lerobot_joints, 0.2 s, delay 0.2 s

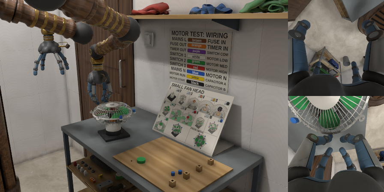R joints -7 74 -101 65 79 -74 -35, 645 222 171, 0 -2 -100, -36 93 -2, 43, tips 0 -32 180, 31 0 179, 0 30 179, -31 0 179. L joints -18 70 87 106 -71 -98 3, 562 562 323, 0 0 -100, 0 -100 0, 195, tips 0 110 179, 110 0 179, 0 -110 179, -110 0 179. Torso joints 537. Base. Camera -330 -930 634, 73 62 -28, 64 -77 -1
{"right_j1.pos": -7.4, "right_j2.pos": 73.7, "right_j3.pos": -101.0, "right_j4.pos": 64.7, "right_j5.pos": 78.7, "right_j6.pos": -74.1, "right_j7.pos": -35.5, "right_grip.pos": 22, "right_thumb_x.pos": 0.0, "right_thumb_y.pos": -32.2, "right_thumb_z.pos": 180.1, "right_index_x.pos": 30.9, "right_index_y.pos": 0.4, "right_index_z.pos": 179.1, "right_middle_x.pos": 0.1, "right_middle_y.pos": 30.4, "right_middle_z.pos": 178.7, "right_ring_x.pos": -30.6, "right_ring_y.pos": -0.1, "right_ring_z.pos": 178.6, "left_j1.pos": -17.6, "left_j2.pos": 69.8, "left_j3.pos": 86.9, "left_j4.pos": 106.2, "left_j5.pos": -71.2, "left_j6.pos": -98.3, "left_j7.pos": 3.3, "left_grip.pos": 100, "left_thumb_x.pos": 0.0, "left_thumb_y.pos": 109.8, "left_thumb_z.pos": 178.8, "left_index_x.pos": 109.7, "left_index_y.pos": 0.0, "left_index_z.pos": 178.8, "left_middle_x.pos": 0.0, "left_middle_y.pos": -109.8, "left_middle_z.pos": 178.8, "left_ring_x.pos": -109.8, "left_ring_y.pos": 0.0, "left_ring_z.pos": 178.8, "t1.pos": 536.6, "forward.pos": 0.0, "left.pos": 0.0, "turn_left.pos": 0.0}

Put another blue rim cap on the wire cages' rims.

{"right_j1.pos": 1.5, "right_j2.pos": 77.5, "right_j3.pos": -101.7, "right_j4.pos": 78.9, "right_j5.pos": 79.7, "right_j6.pos": -76.4, "right_j7.pos": -35.6, "right_grip.pos": 22, "right_thumb_x.pos": 0.0, "right_thumb_y.pos": -31.3, "right_thumb_z.pos": 179.4, "right_index_x.pos": 31.3, "right_index_y.pos": 0.6, "right_index_z.pos": 178.6, "right_middle_x.pos": 0.1, "right_middle_y.pos": 30.2, "right_middle_z.pos": 179.0, "right_ring_x.pos": -30.5, "right_ring_y.pos": -0.1, "right_ring_z.pos": 178.5, "left_j1.pos": -17.8, "left_j2.pos": 69.9, "left_j3.pos": 86.8, "left_j4.pos": 106.7, "left_j5.pos": -71.3, "left_j6.pos": -98.5, "left_j7.pos": 3.1, "left_grip.pos": 100, "left_thumb_x.pos": 0.0, "left_thumb_y.pos": 109.8, "left_thumb_z.pos": 178.8, "left_index_x.pos": 109.7, "left_index_y.pos": 0.0, "left_index_z.pos": 178.8, "left_middle_x.pos": 0.0, "left_middle_y.pos": -109.8, "left_middle_z.pos": 178.8, "left_ring_x.pos": -109.8, "left_ring_y.pos": 0.0, "left_ring_z.pos": 178.8, "t1.pos": 535.6, "forward.pos": 0.0, "left.pos": 0.0, "turn_left.pos": 0.0}
